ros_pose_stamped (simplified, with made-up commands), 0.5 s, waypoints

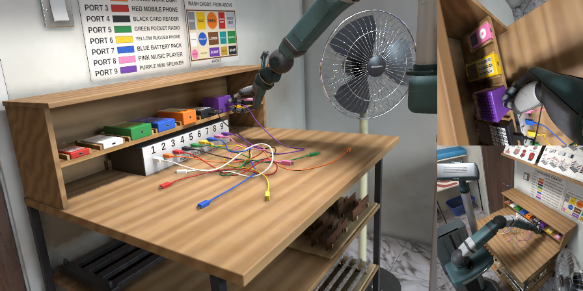R 76 795 923, -33 92 -19, 48 -1 -88, 0, tips 13 39 123, 22 48 124, 4 56 125. Base. Camera -987 6 1117, 75 61 -25, 61 -79 -8
pose: {position: {x: 0.0765, y: 0.7948, z: 0.9229}, orientation: {x: -0.708, y: -0.303, z: -0.038, w: 0.637}}
gripper: {position: 0.0000}
thumb: {thumb_x: 0.0133, thumb_y: 0.0395, thumb_z: 0.1232}
index: {index_x: 0.0217, index_y: 0.0478, index_z: 0.1243}
middle: {middle_x: 0.0039, middle_y: 0.0555, middle_z: 0.1248}
base: {forward: 0.0000, left: 0.0000, turn_left: 0.000}

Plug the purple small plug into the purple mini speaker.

pose: {position: {x: 0.0745, y: 0.8033, z: 0.9222}, orientation: {x: -0.707, y: -0.303, z: -0.037, w: 0.638}}
thumb: {thumb_x: 0.0192, thumb_y: 0.0685, thumb_z: 0.1082}
index: {index_x: 0.0194, index_y: 0.0354, index_z: 0.1177}
middle: {middle_x: 0.0052, middle_y: 0.0387, middle_z: 0.1161}
